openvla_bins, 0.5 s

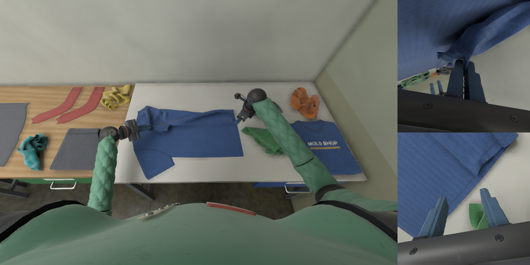R 235 -77 935, -17 41 90, 54 -72 43, 48. L -292 -32 929, 69 -22 69, -26 -97 -5, 4. Base. Head 0 58. Camera 1675, 0 -52 -85

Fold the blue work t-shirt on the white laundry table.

119 117 155 120 116 65 121 128 128 128 128 128 128 13 128 128 128 128 128
